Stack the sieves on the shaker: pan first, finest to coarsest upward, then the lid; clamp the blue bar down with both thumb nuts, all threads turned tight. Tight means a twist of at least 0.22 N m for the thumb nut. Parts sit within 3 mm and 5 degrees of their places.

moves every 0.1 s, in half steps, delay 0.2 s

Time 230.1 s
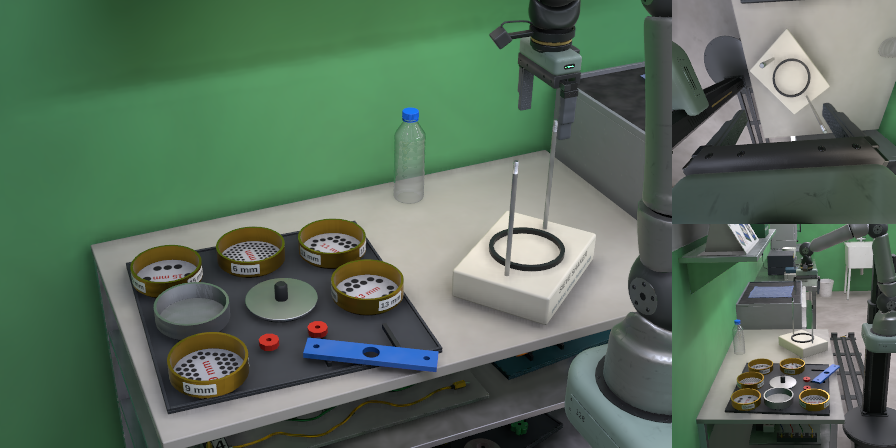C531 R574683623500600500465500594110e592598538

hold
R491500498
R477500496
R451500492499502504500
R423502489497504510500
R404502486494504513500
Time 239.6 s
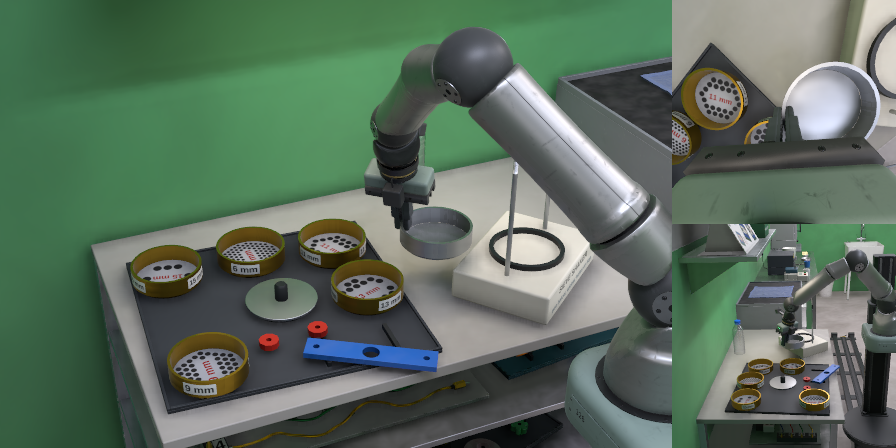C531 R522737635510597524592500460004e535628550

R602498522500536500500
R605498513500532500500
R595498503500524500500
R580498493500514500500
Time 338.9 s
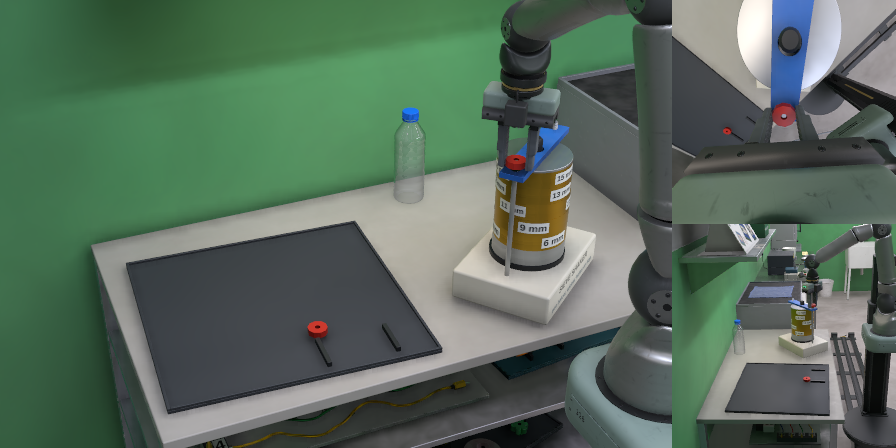C531 R562696611500600500588500453032e587598533

R500502500498610499500
R500502500500610500500
R500502500500610500500
R500502500500610500500
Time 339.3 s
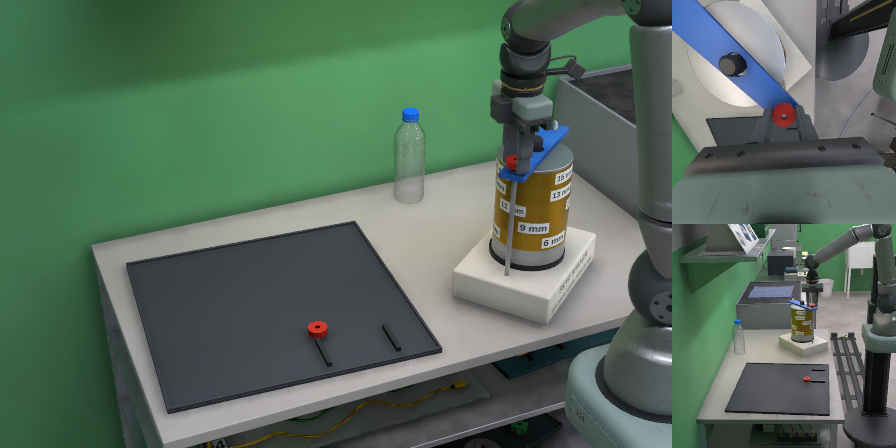C531 R562696611500600500525500403032e586598533

R500502500500610500500
R500502500500604500500
R500502500500594500500
R500502500500568500500
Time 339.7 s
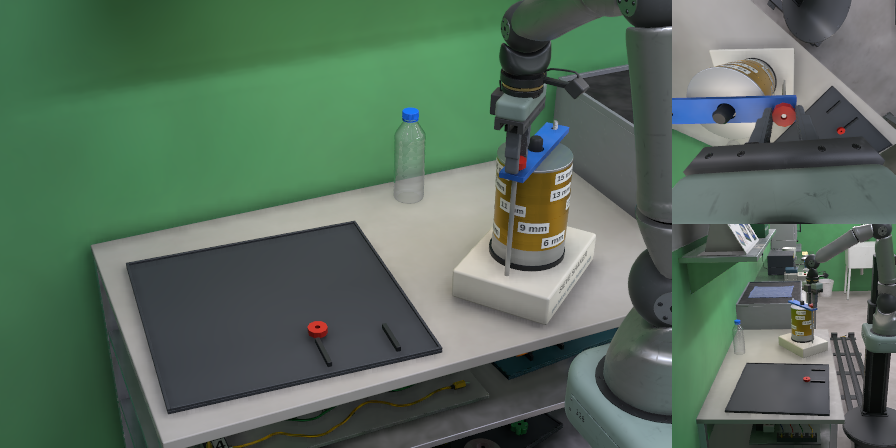C531 R562696611500600500445500416032e584598532

R500502500500532500500
hold
hold
R500502500500498500510
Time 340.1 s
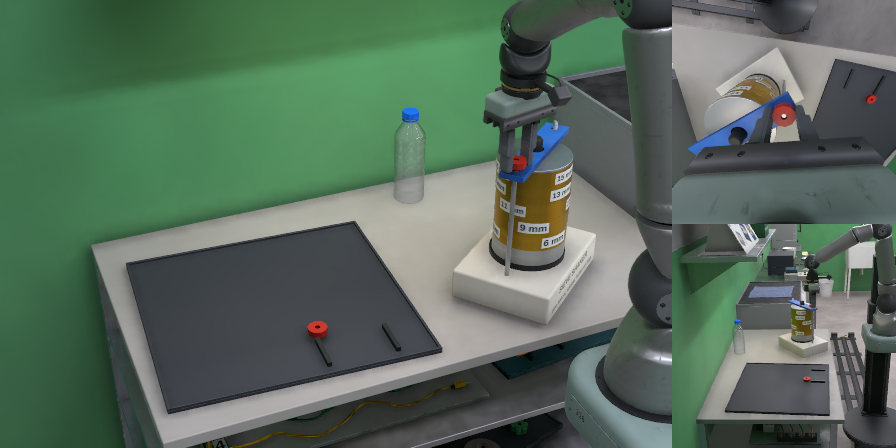C531 R562696611500600500417500445032e583598532

R500502500500498500508
hold
hold
R500498500500494500500
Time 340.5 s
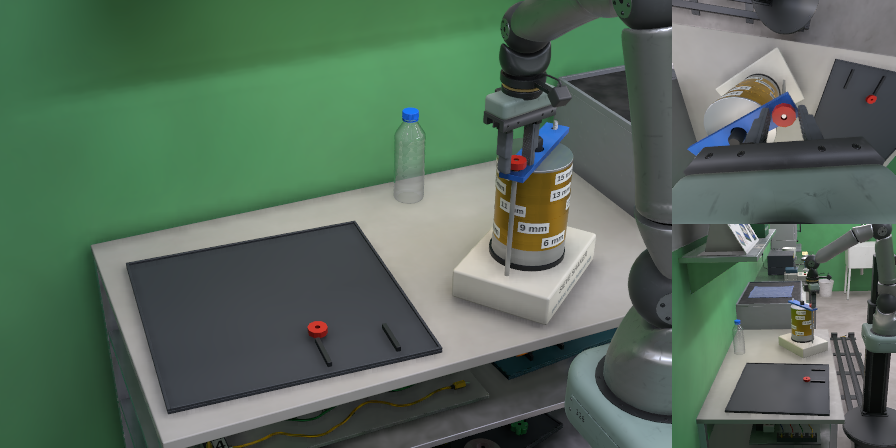C531 R562696611500600500417500444040e583598532

R500498500500466500500
R500500500500432500500
R500500500500408500500
R500500500499394502500
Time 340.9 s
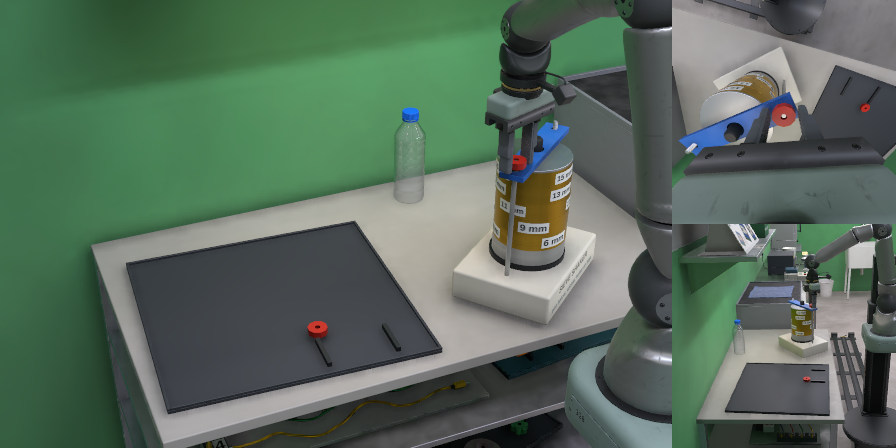C531 R562696611500600500428500430040e583598532

R500500500499390502500
R500500500500390500500
R500500500500390500500
R502500501500390500500
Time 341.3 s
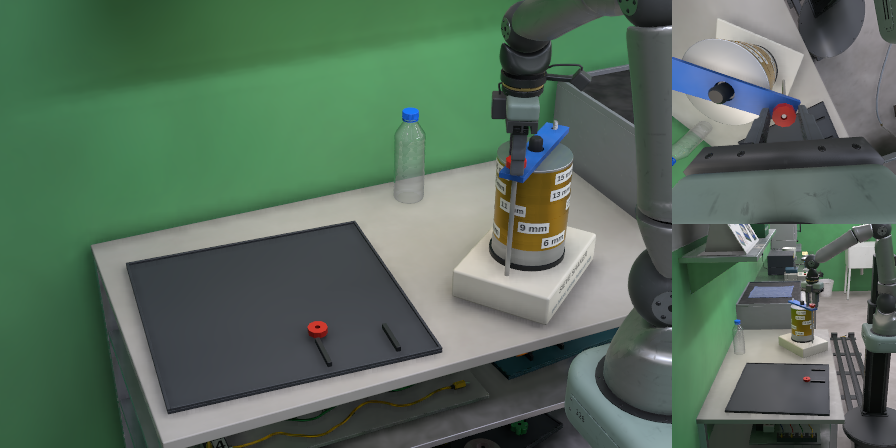C531 R562696611500600500500500400040e585598532

R500500500500390500500
R500500500500390500500
R500500500500390500500
R500500500500390500500
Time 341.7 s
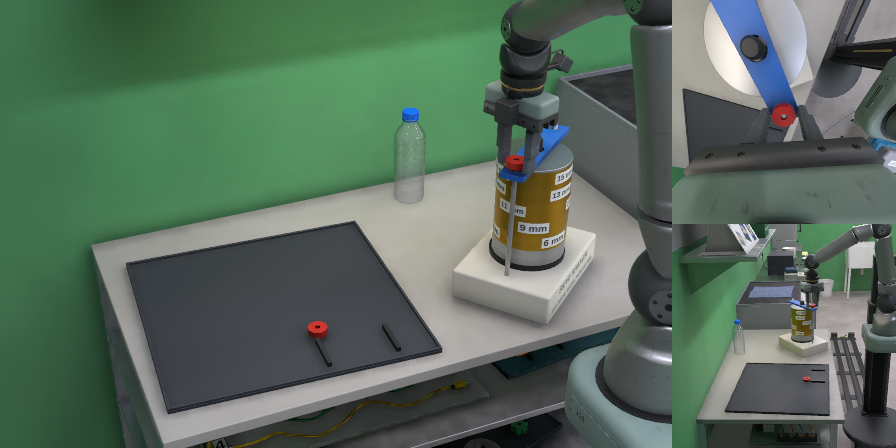C531 R562696611500600500574500433040e586598533

R500500500500390500500
R500500500500390500500
R500500500500390500500
R500500500500390500500
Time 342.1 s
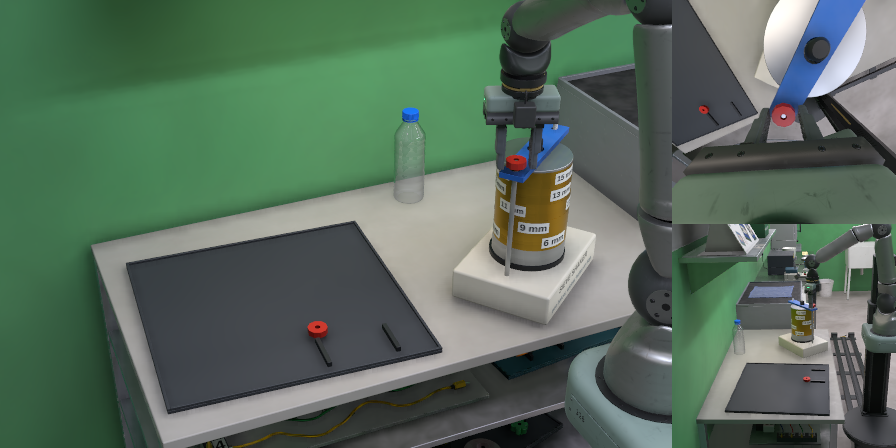C531 R562696611500600500600500510040e587598533

R499500502500390500500
R500500500500390500500
R500500500500390500500
R500500500500390500500
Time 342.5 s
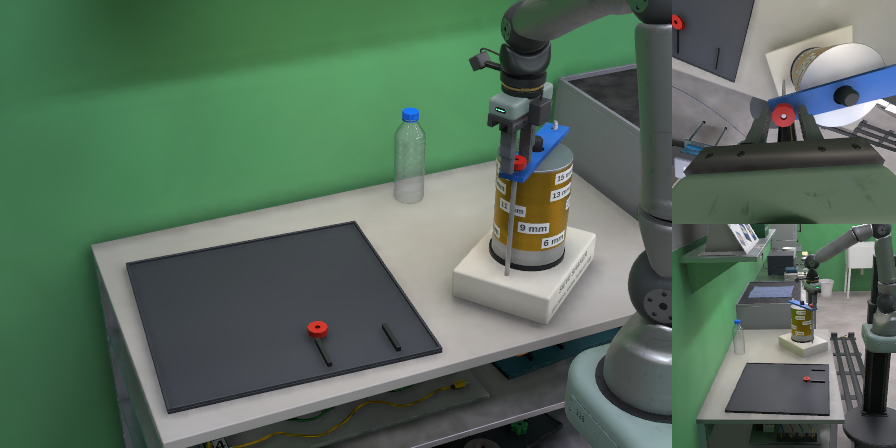C531 R562696611500600500559500580040e588598533

R500500500500390500500
R500500500500390500500
R500500500500390500500
R500500500500390500500
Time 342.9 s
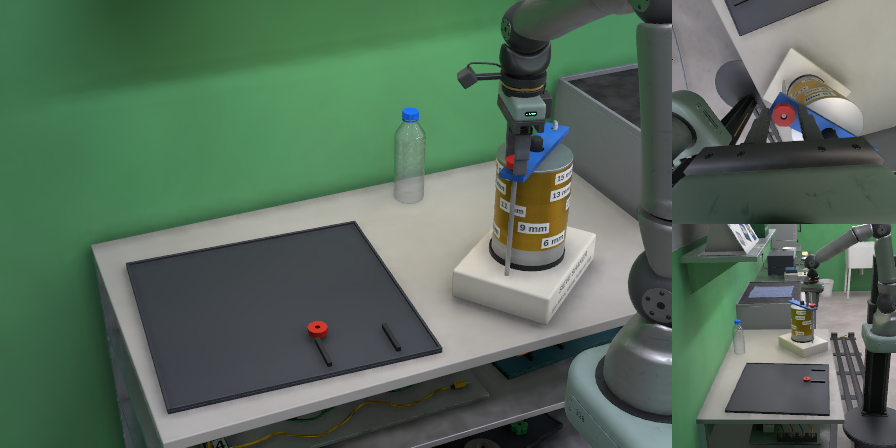C531 R562696611500600500480500598040e588598533

R500500500500390500500
R500500500500392500500
R500500500500402500500
R500500500500418500500
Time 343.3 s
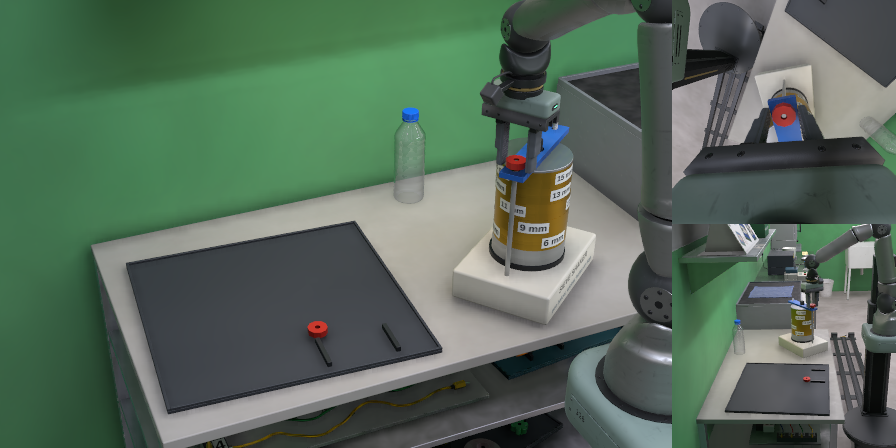C531 R562696611500600500414500551040e589598534

R500500500500450500500
hold
hold
hold
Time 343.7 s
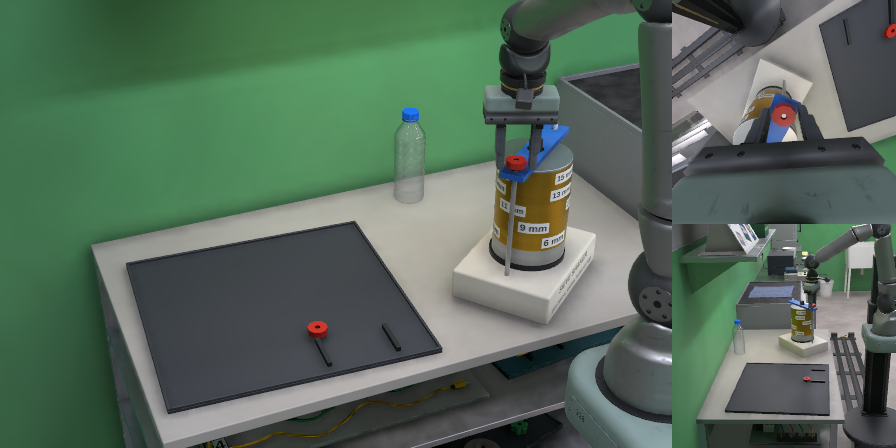C531 R562696611500600500400500504040e589598534

R500500500500500500488
hold
hold
hold
R500500500500520500496
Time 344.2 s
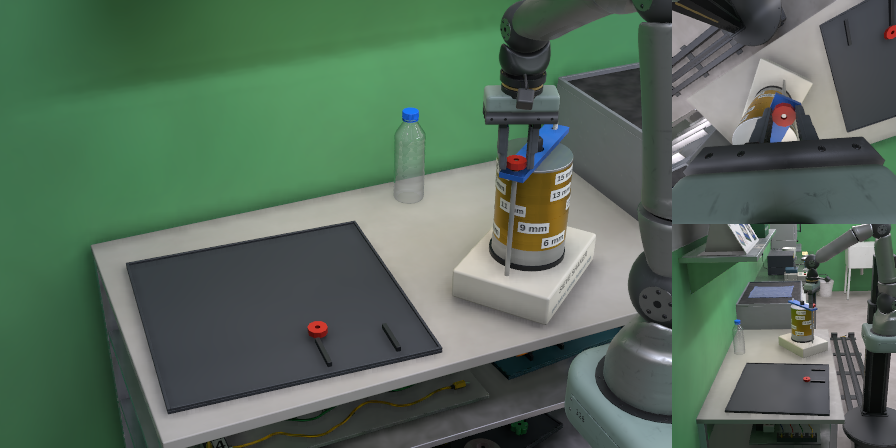C531 R562696611500600500400500504032e589598534

R500500500500554500500
R500500500502582501500
R500500500502598501500
R500500500500608500500
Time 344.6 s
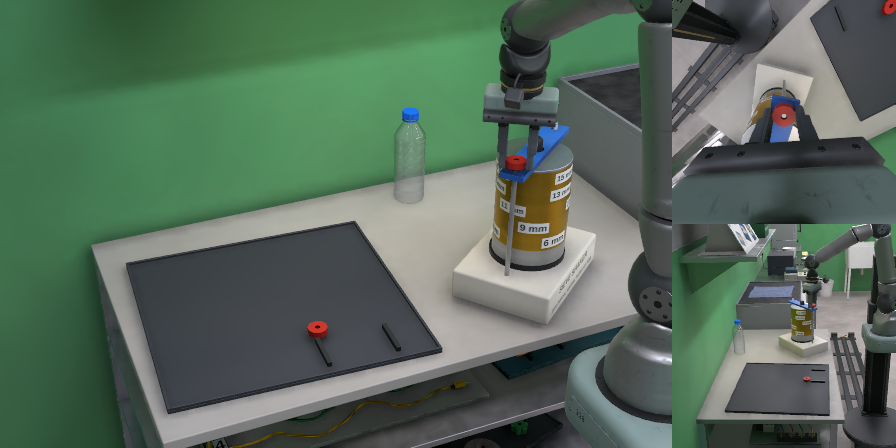C531 R562696611500600500405500530032e589598534

R500500500500610500500
R500500500502610501500
R500500500500610500500
R500500500500610500500
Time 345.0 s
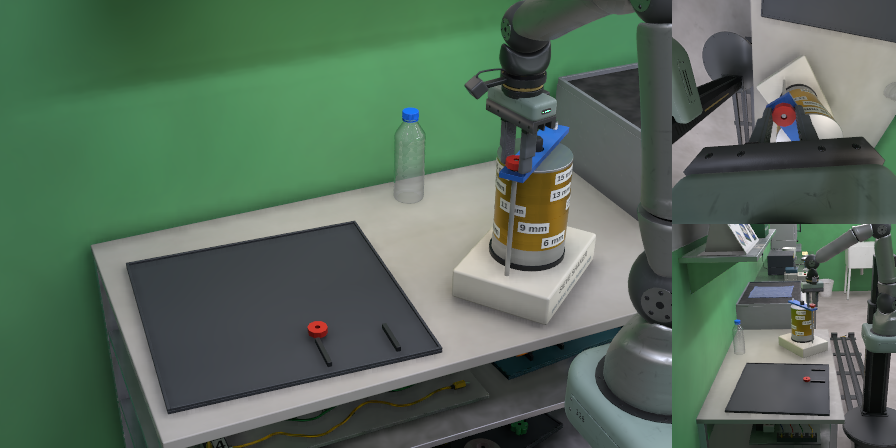C531 R562696611500600500456500590032e588598534

R500500500501610498500
R500500500501610498500
R500500500501610498500
R500500500501610498500
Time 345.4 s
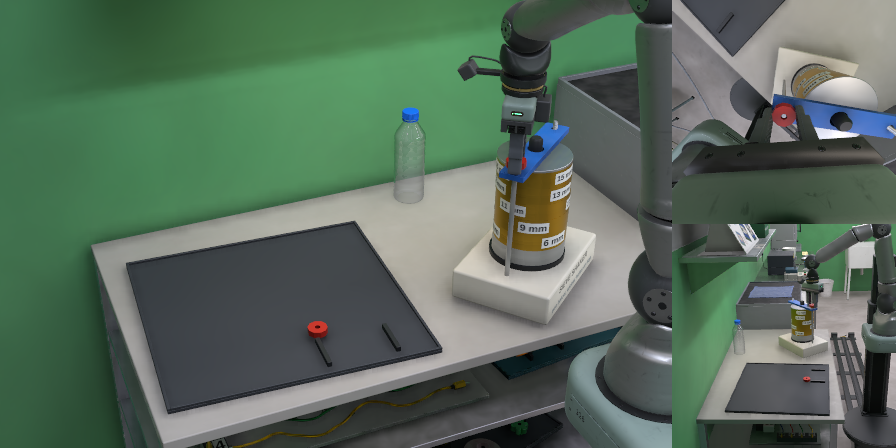C531 R562696611500600500537500593032e588598533

R500500500501610498500
R502500501501610498500
R502500501500610500500
R502500501500610500500
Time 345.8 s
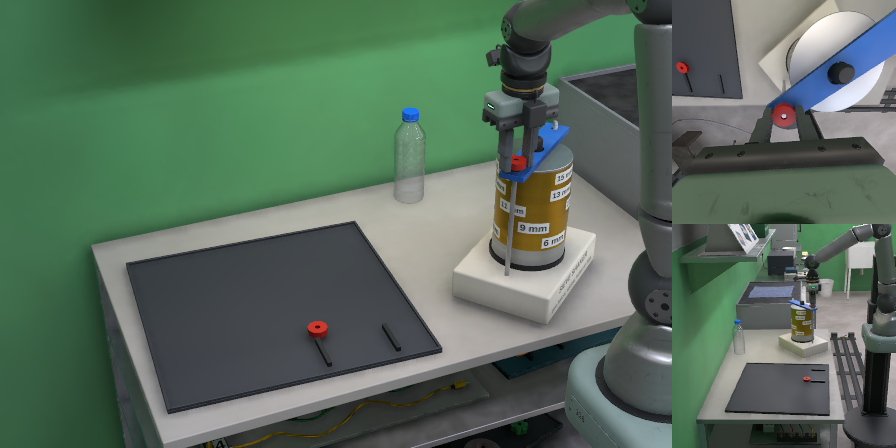C531 R562696611500600500594500535032e587598533

R500500500498610499500
R500500500498610499500
R502500501498610499500
R502502501498610499500
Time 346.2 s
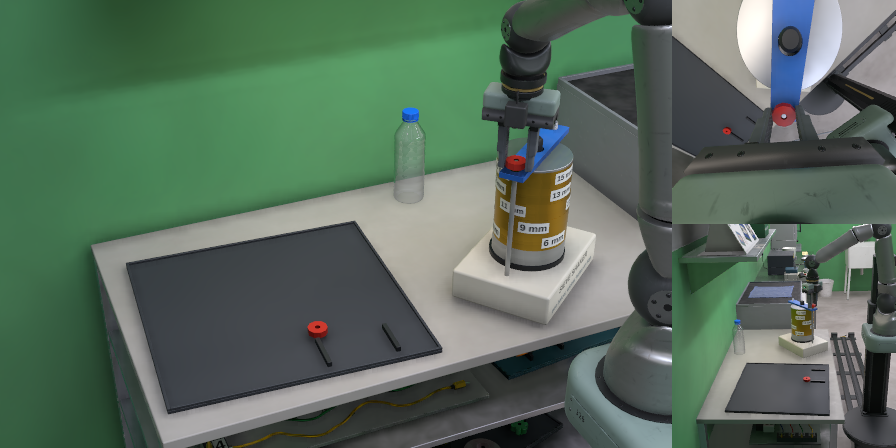C531 R562696611500600500589500454032e586598533

R502502501498612499500
R502502501498612499500
R500502500498610499500
R500502500500610500500e497500503
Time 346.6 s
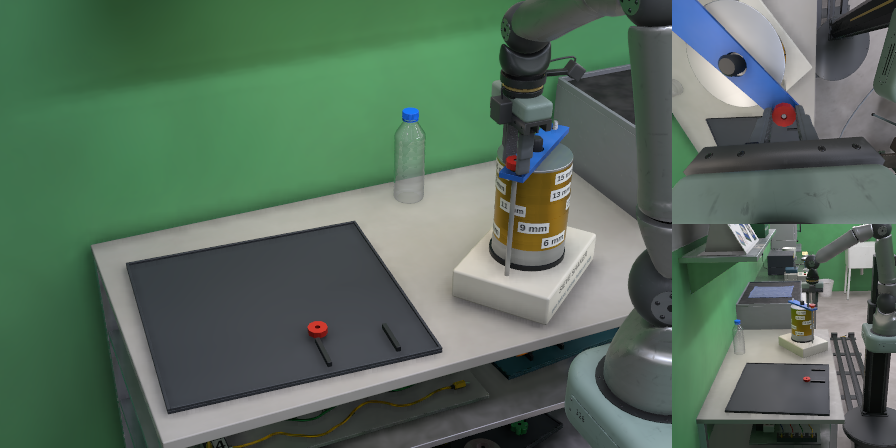C531 R562696611500600500525500403032e585598532

R500502500500610500500
R502502501499604502500
R500502500499594502500
R500502500499568502500
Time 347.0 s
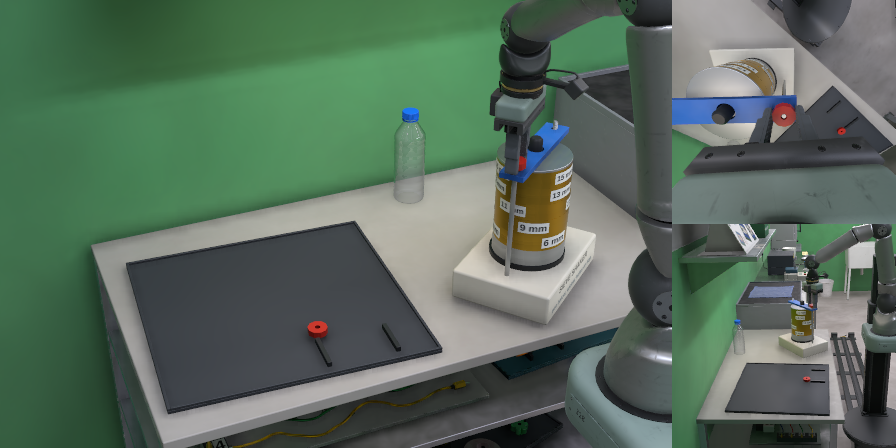C531 R562696611500600500445500416032e584598532

R500502500499530502500
R500502500499508502500
hold
hold
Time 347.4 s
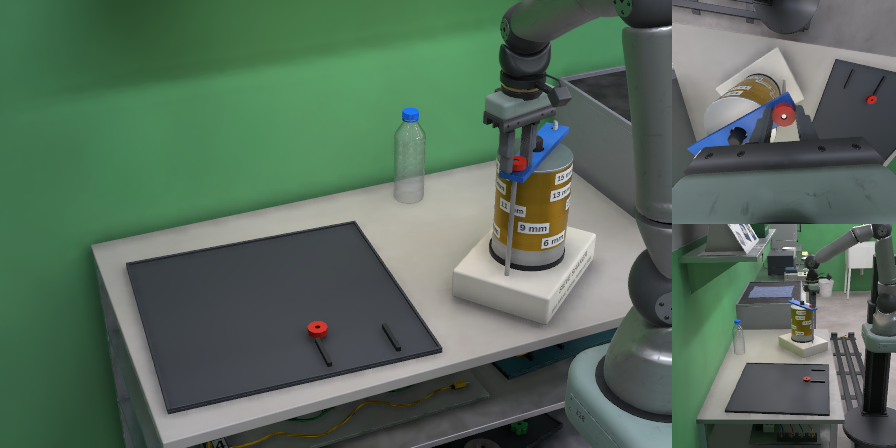C531 R562696611500600500417500444032e583598532

R500502500499498502510
hold
hold
hold
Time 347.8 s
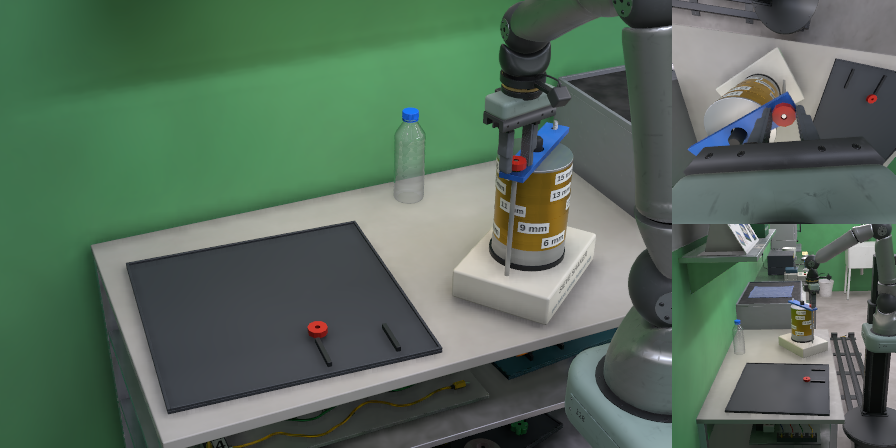C531 R562696611500600500417500445042e583598532

R500490500
R503476500
R496464499
R478460495
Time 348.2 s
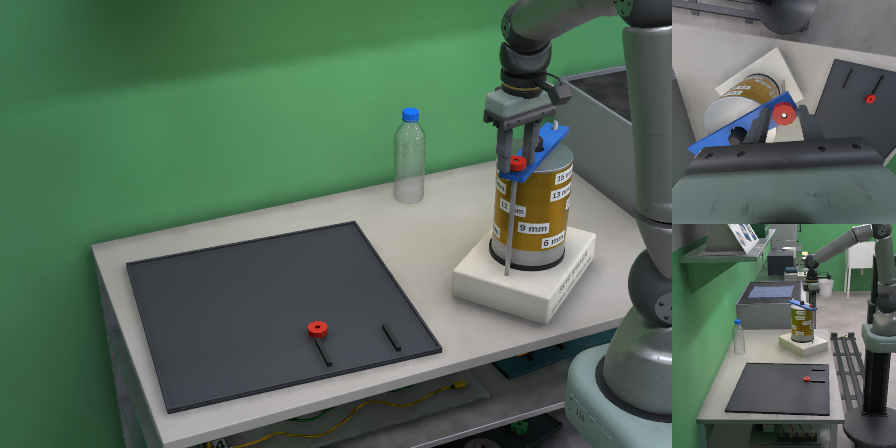C531 R562695611500600500417499444042e583598532

R454472486500490500500
R426496479500474500500
R409520474500454500505
R406538474500438500500
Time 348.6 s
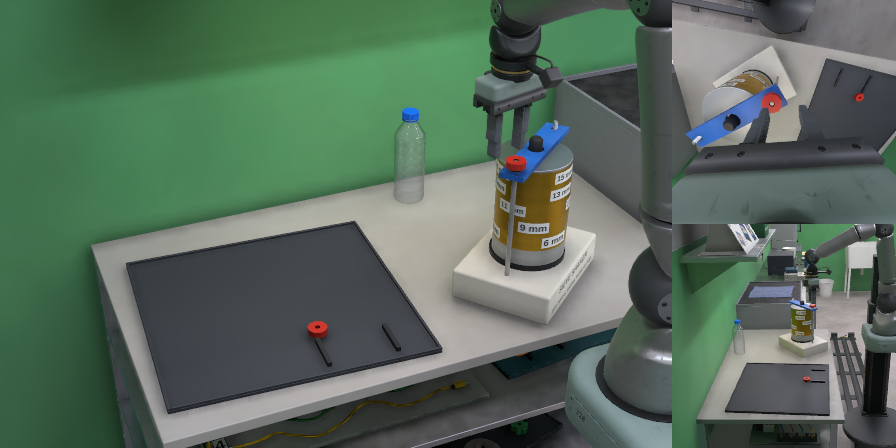C531 R556688609499600500420499440042e587597530

R412546474500430500500
R413552475500428500500
R415556477500428500500
R416558478500428500500
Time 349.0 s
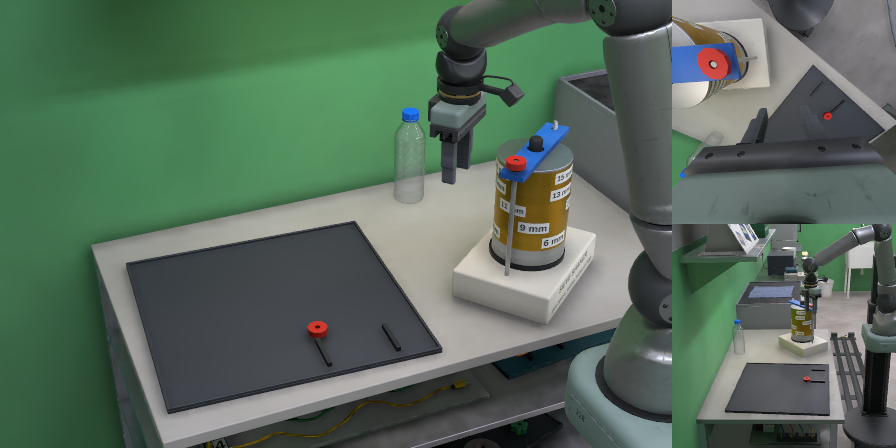C531 R535697603500600500457500410047e576599531

R419560478500428503500
R419562478500426503500
R419562478500426500500
R420562479500428500500
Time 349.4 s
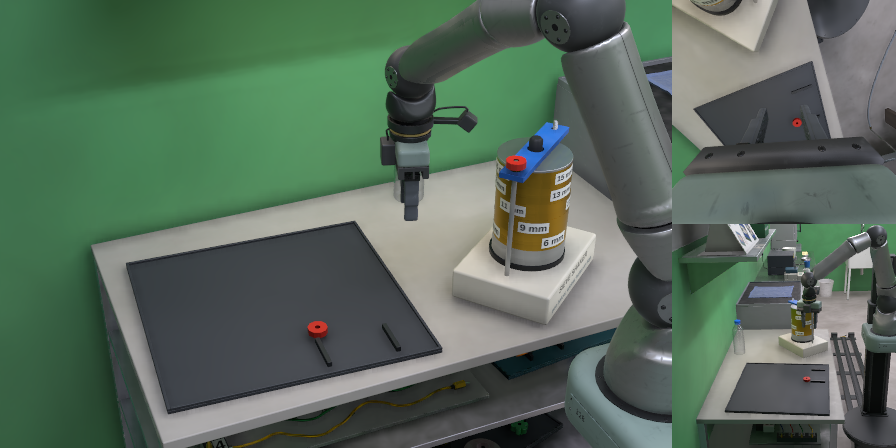C531 R517710598500600500511500401047e562604534

R420564479499428502500
R423566479499428502500
R426568479502428501500
R428570480502428501500
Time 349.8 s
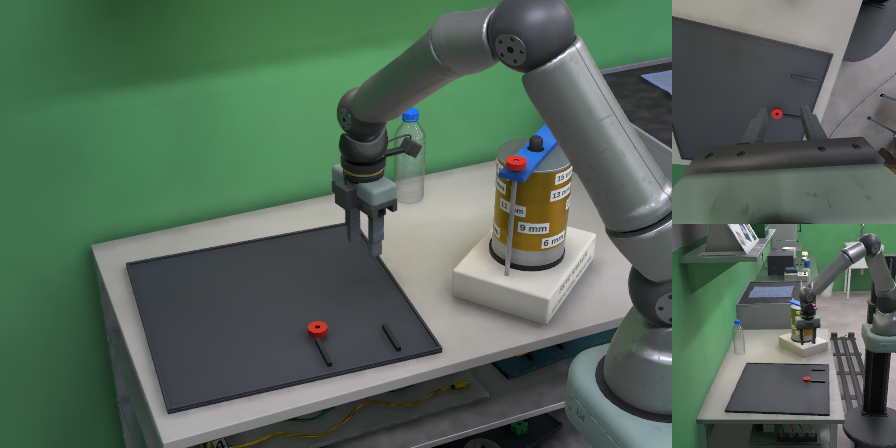C531 R499724593501600499562499422047e549612538

R438572483499438502500
R454570489499454502500e463544531
R471558494502472501500e473534525
R487540497e484522513
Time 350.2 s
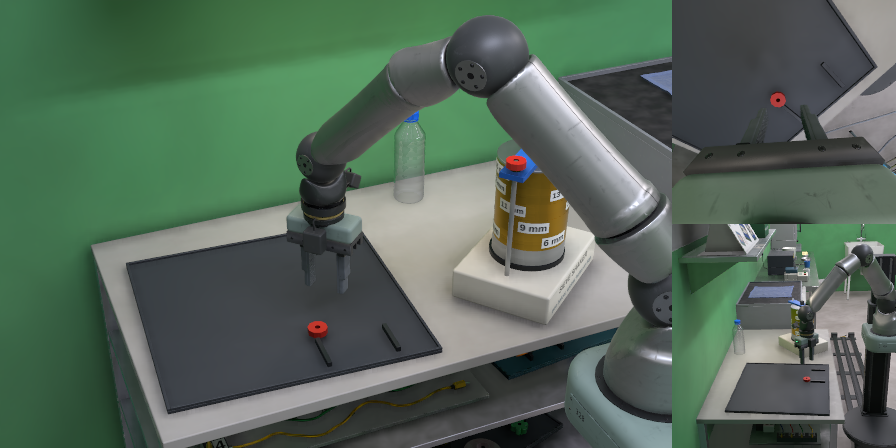C531 R485740589501600500592499461047e538622543

R498522499500498500500e490512505
R501508498
R500502500
hold
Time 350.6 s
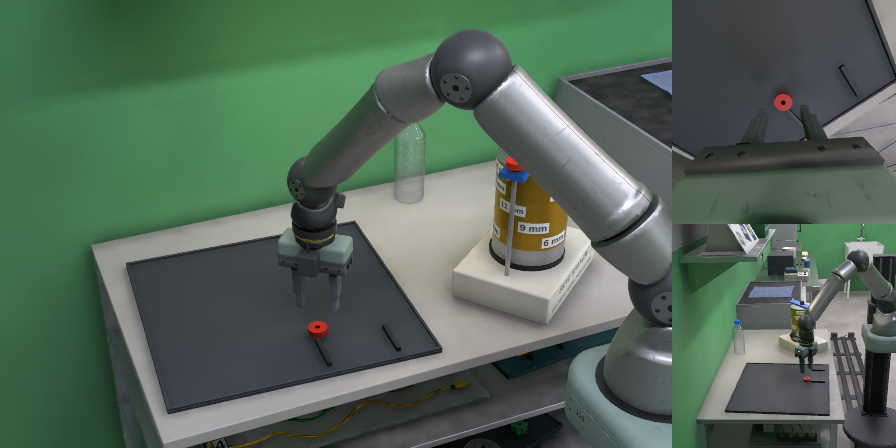C531 R482747589501600500595499469047e533628546

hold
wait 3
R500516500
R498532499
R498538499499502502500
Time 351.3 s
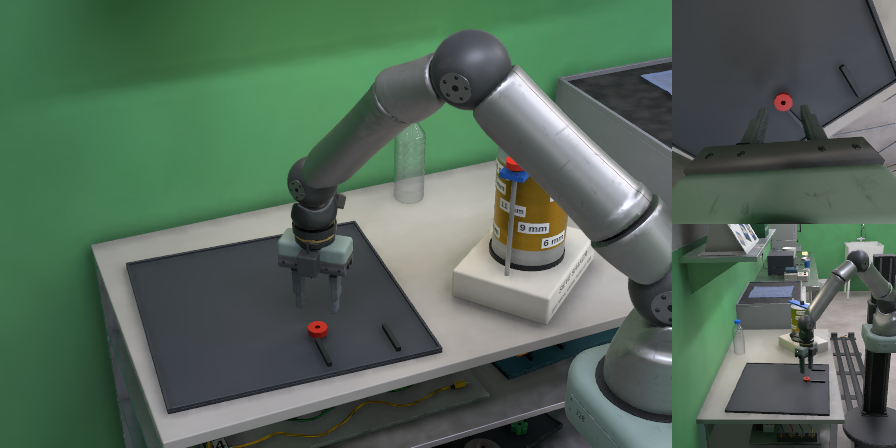C531 R482748589500600500595500469047e533628546

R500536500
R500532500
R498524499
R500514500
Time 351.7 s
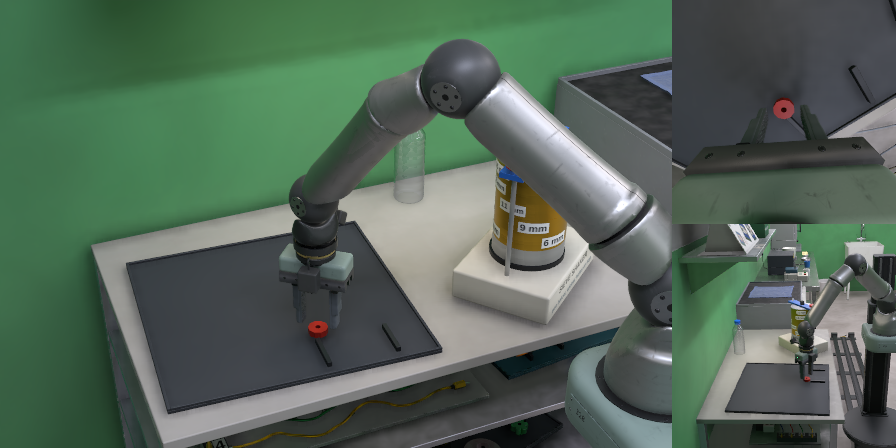C531 R482756589500600500595500468047e531632548

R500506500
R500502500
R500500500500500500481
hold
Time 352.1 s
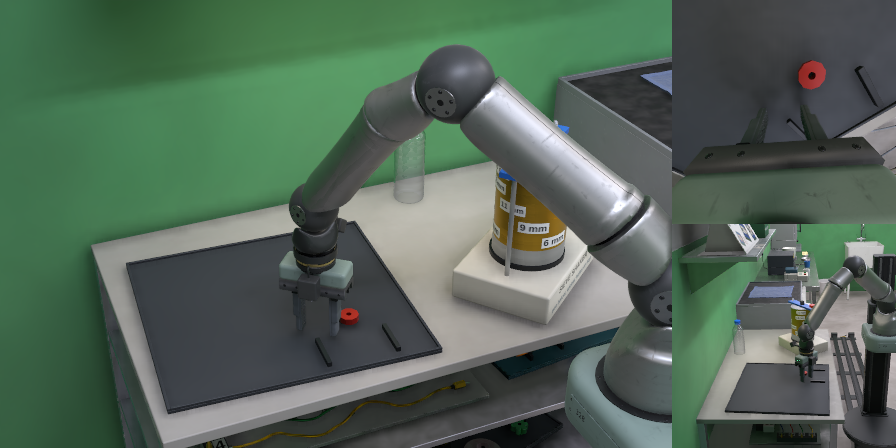C531 R482759588500600500595500468047e529634549

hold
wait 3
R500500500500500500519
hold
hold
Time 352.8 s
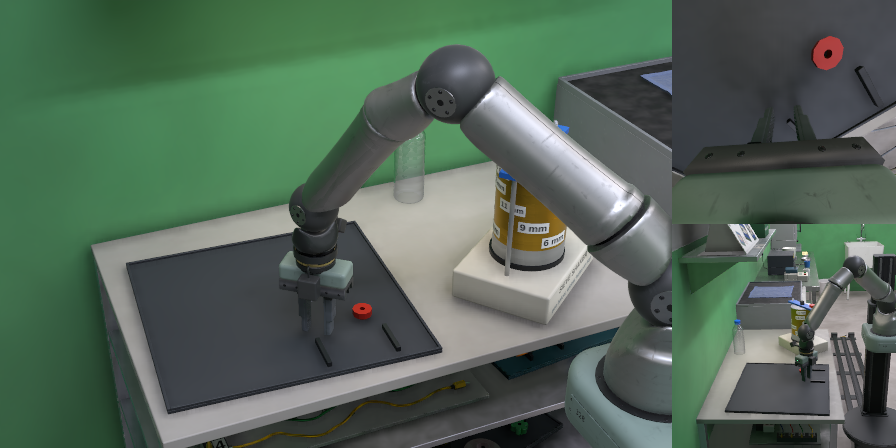C531 R482759588500600500595500468028e529634549

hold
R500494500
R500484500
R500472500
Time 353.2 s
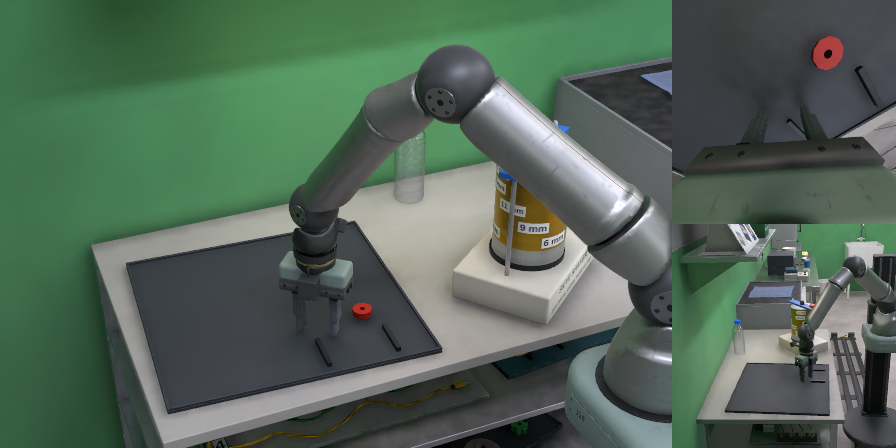C531 R482759588500600500595500468047e529634549

R500462500
R500460500
R500464500
R500476500
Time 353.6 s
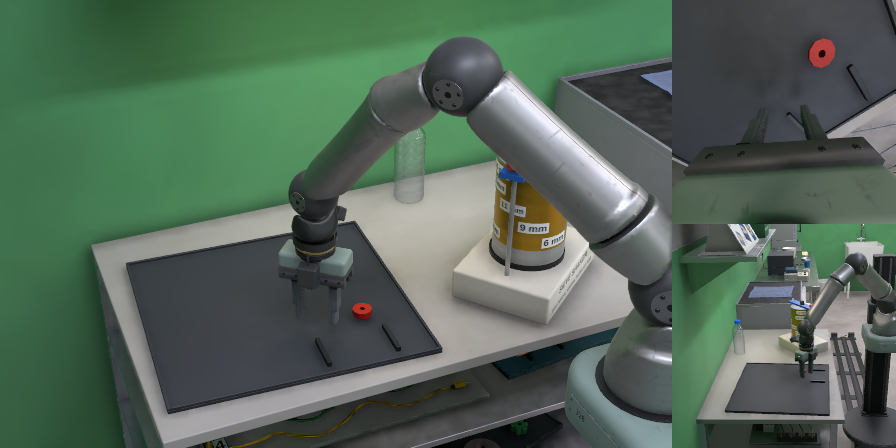C531 R482752589500600500595500468047e531630548

hold
R500498500
hold
hold
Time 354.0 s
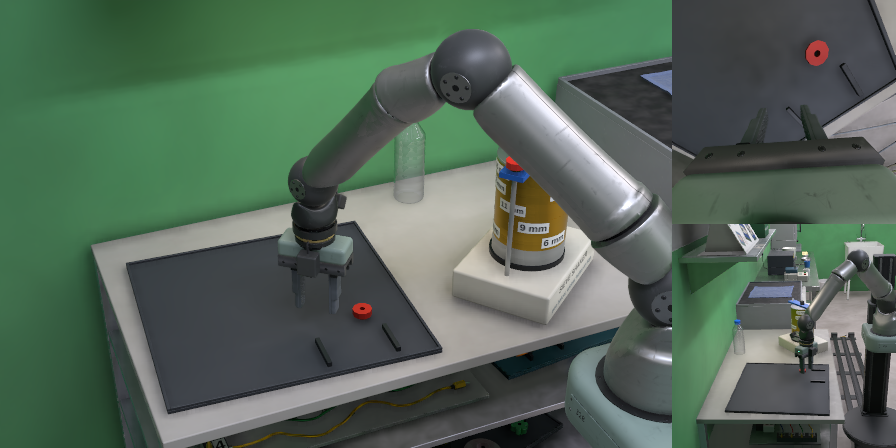C531 R482747589500600500595500468047e533628546

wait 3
R509496505500496500500
R518490513500492500500
R526484519500484500500
R530480520500474500500
R534478524500468500500
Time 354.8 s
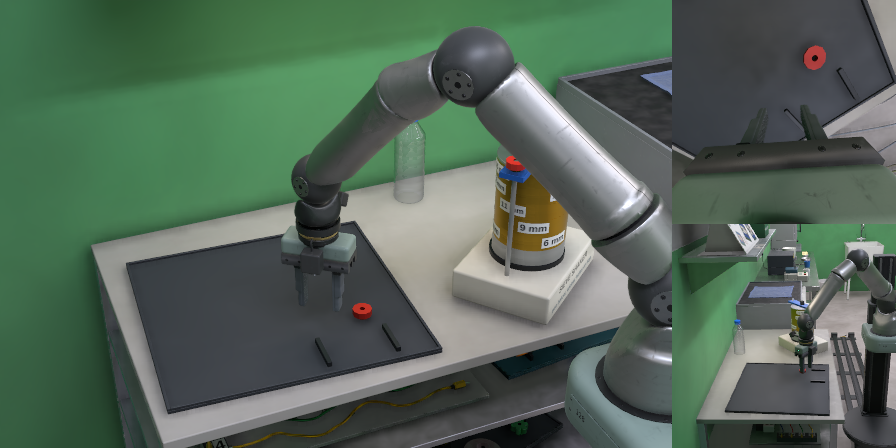C531 R484746590500600500596500471047e535626547

R537478527500468500500
R537478527500466500500
R539480525501466498500
R539494525501468498500
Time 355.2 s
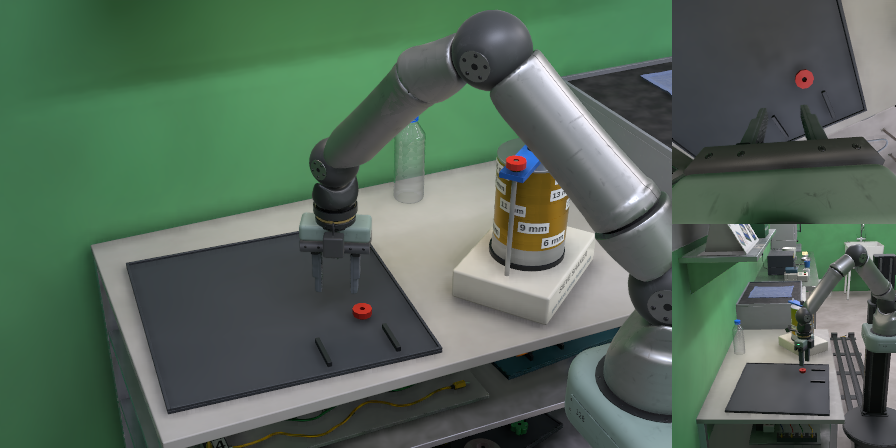C531 R491742595500600500600500492047e541622551

R534510524500470500500
R523524517500472500500
R509532505500476500500
R502532501500486500500
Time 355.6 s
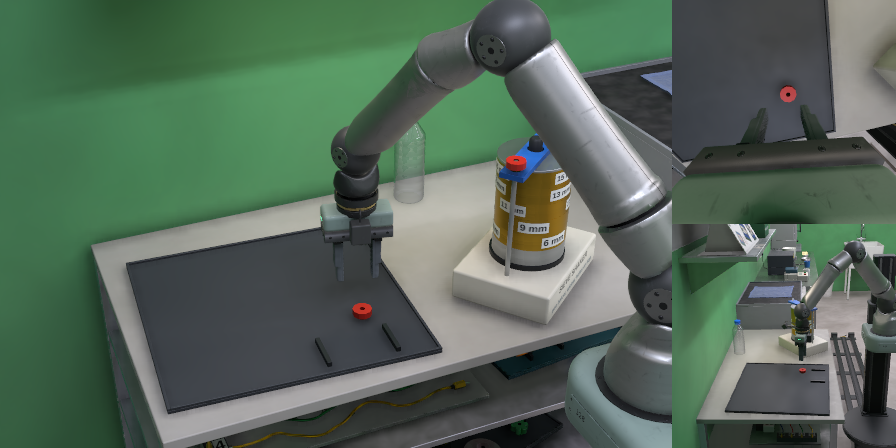C531 R499741601500600500599500517047e547620555

R502526501500494500500
R500514500
hold
hold
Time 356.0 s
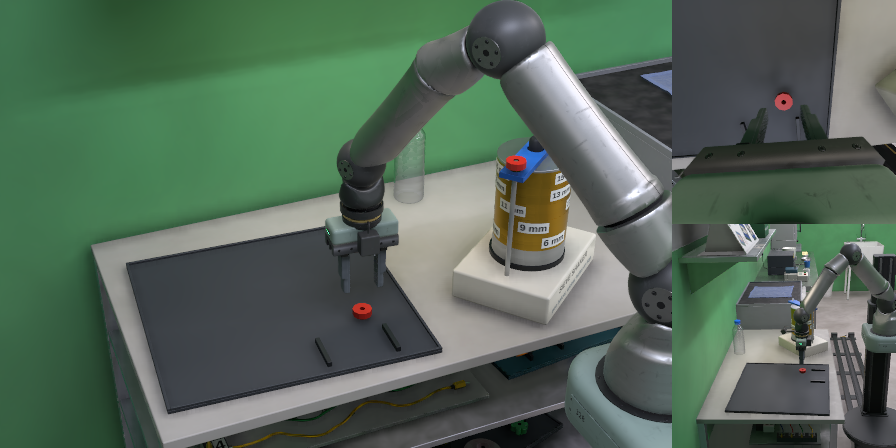C531 R500747602500600500596500529047e545623558

hold
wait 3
R500516500
R500530497
R500538497
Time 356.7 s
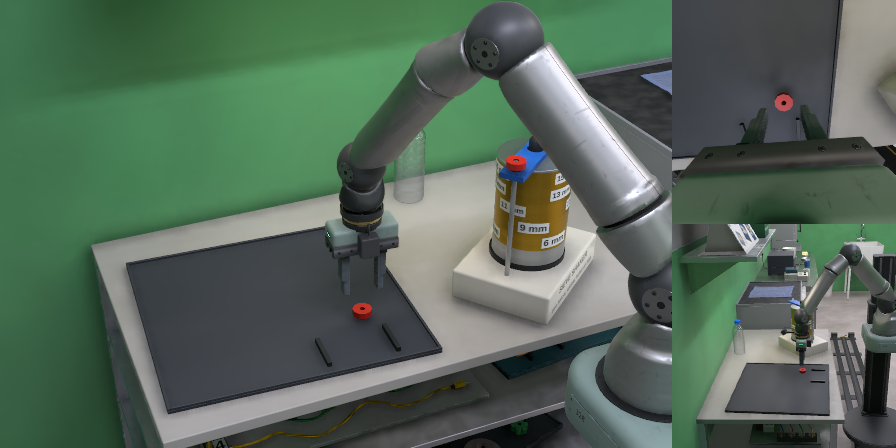C531 R500748601500600500596500529047e545623558

R500536497500502500500
R500532500
R500522500
R500514500
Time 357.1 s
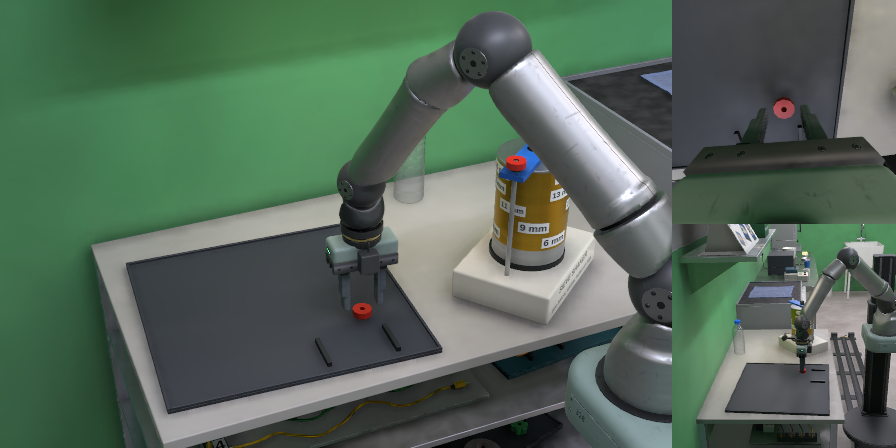C531 R500756601500600500596500528047e542627560

R500508500
hold
hold
R500500500500500500481
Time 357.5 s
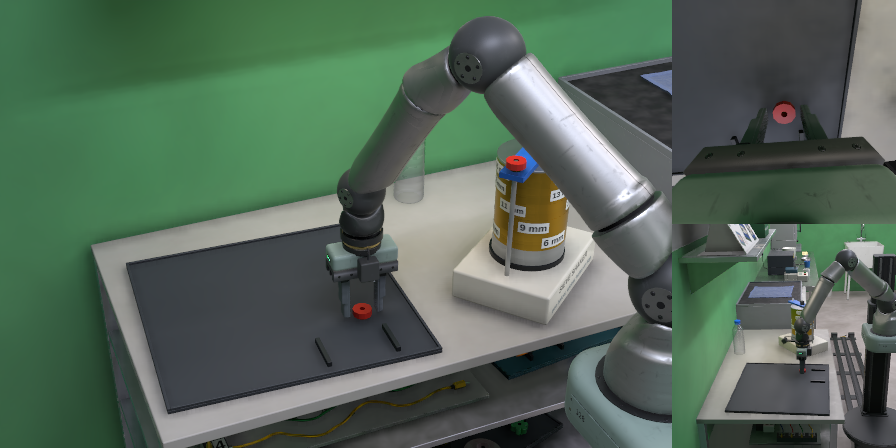C531 R500759601500600500596500528047e541629562

hold
hold
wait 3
R500484500
R502464501
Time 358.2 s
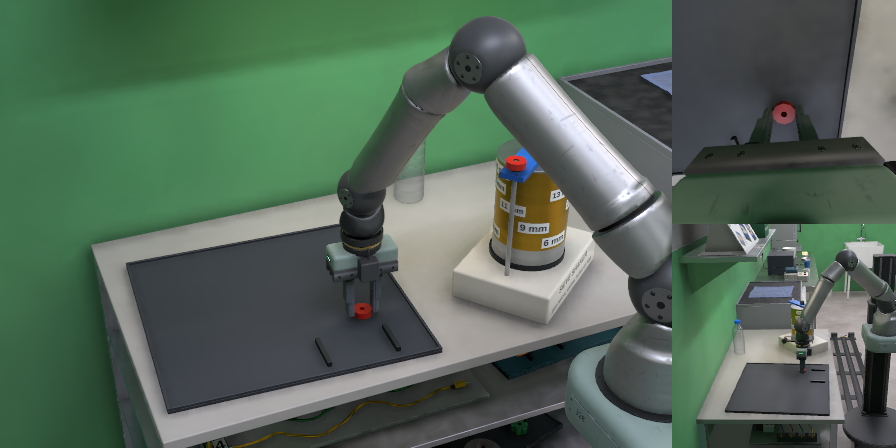C531 R500759601500600500596500528032e541629562

R515440510500494500500
R531424522498486499500
R546416532500468500500
R555420537500452500500
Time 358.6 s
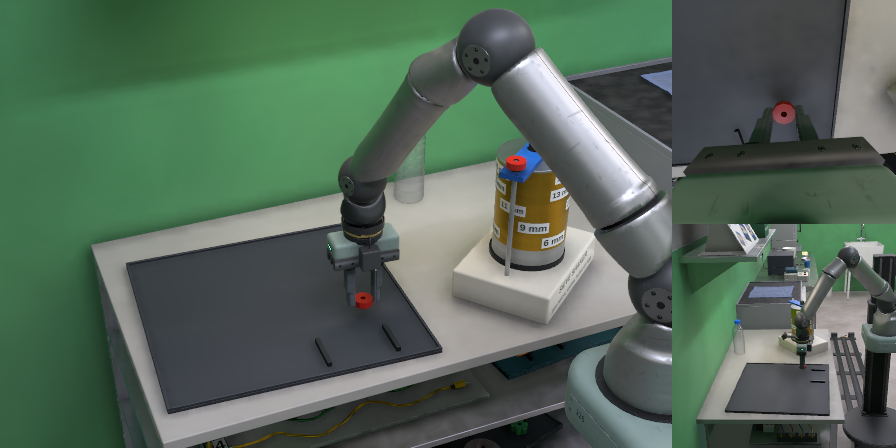C531 R502751602500600500595500530032e544624560

R561424539500442500500e574462509
R560426541498438499500
R561426542500438500500
R560426541500438500500
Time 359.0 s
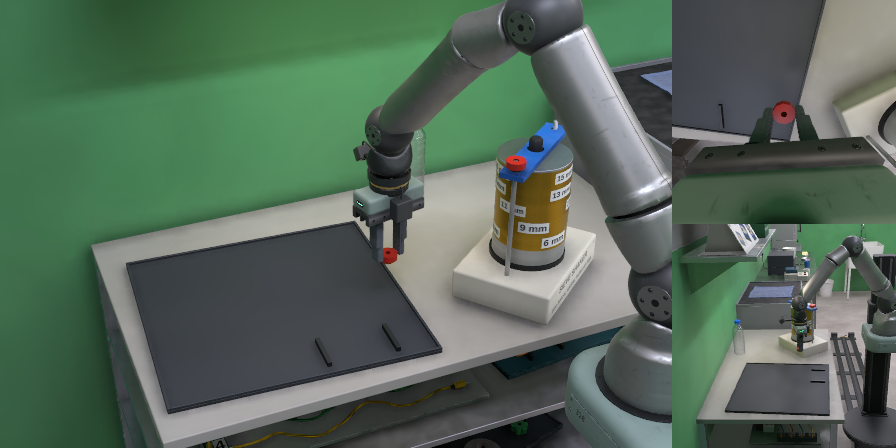C531 R513733609500600500581500559032e559615560

R563426541501438498500
R564428542501438498500
R565430540500436500500
R567432542498436499500
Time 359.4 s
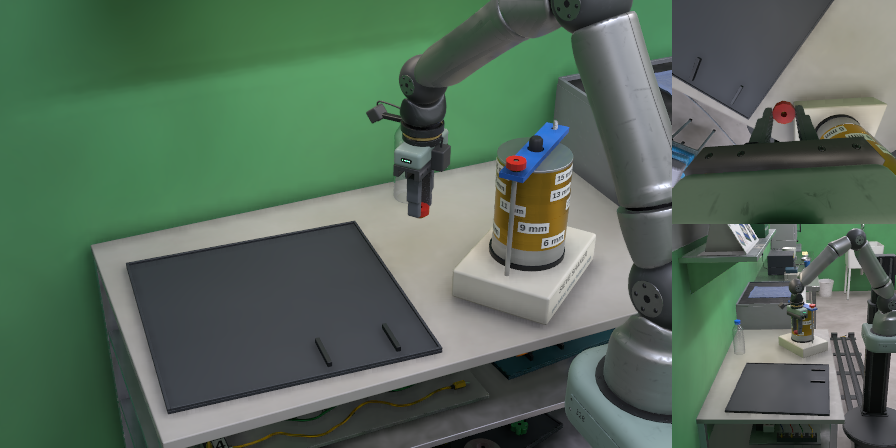C531 R527717619500600500545500590032e573608558

R568434543498438499500
R571438543500438500500
R575440541500436500500
R578444541500436500500
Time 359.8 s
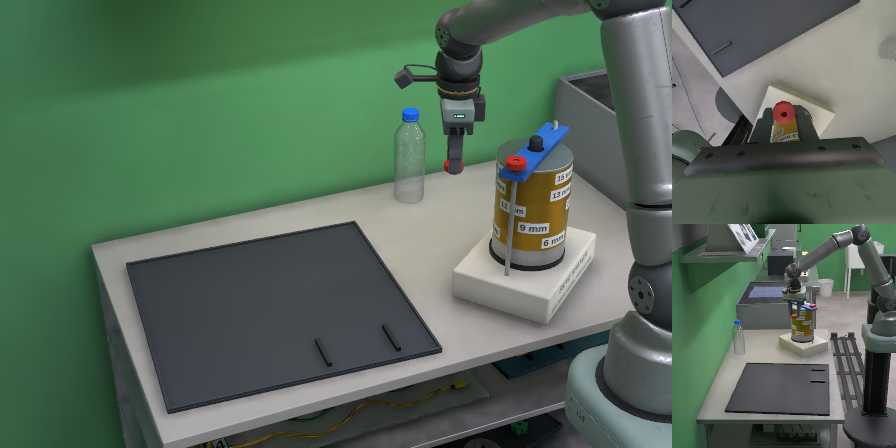C531 R542702628500600500498500600032e583605557

R581448541500436500500
R584452541500436500500
R587458540500438500500
R587466540500442500500
